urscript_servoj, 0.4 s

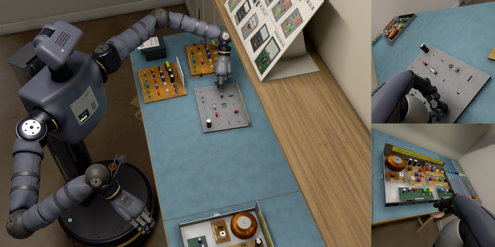R joints 68 57 -46 113 -119 92 -136, 544 -277 224, 0 0 -100, 100 0 0, 96, tips 15 -12 123, 21 106 124, 4 106 125, -13 107 122, -28 104 102. L joints 103 83 -121 67 135 -76 -97, 429 563 62, -1 3 -100, -35 94 3, 16, tips 15 -32 124, 24 -63 125, 6 -63 125, -10 -40 61, -21 -40 54. Torso joints 635. Base. Camera 1069 -729 1486, -35 53 -77, 87 50 -6
servoj([1.1891, 1.0004, -0.8101, 1.9807, -2.0825, 1.6034, -2.3740]) # right
rq_move(0) # right
set_thumb([0.015, -0.012, 0.123]) # right
set_index([0.021, 0.106, 0.124]) # right
set_middle([0.004, 0.106, 0.125]) # right
set_ring([-0.013, 0.107, 0.122]) # right
set_little([-0.028, 0.104, 0.102]) # right
servoj([1.8054, 1.4483, -2.1054, 1.1664, 2.3545, -1.3265, -1.6846]) # left
rq_move(214) # left
set_thumb([0.015, -0.032, 0.124]) # left
set_index([0.024, -0.063, 0.125]) # left
set_middle([0.006, -0.063, 0.125]) # left
set_ring([-0.010, -0.040, 0.061]) # left
set_little([-0.021, -0.040, 0.054]) # left
set_torso([0.635])
set_base([0.000, 0.000, 0.0000])

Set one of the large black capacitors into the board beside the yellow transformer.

servoj([1.1896, 0.9999, -0.8102, 1.9815, -2.0828, 1.6044, -2.3732]) # right
servoj([1.9010, 1.5641, -2.0177, 1.2523, 2.2214, -1.3350, -1.4255]) # left
rq_move(252) # left
set_thumb([0.016, -0.051, 0.118]) # left
set_index([0.022, -0.053, 0.122]) # left
set_middle([0.006, -0.054, 0.121]) # left
set_ring([-0.010, -0.041, 0.057]) # left
set_little([-0.021, -0.041, 0.051]) # left
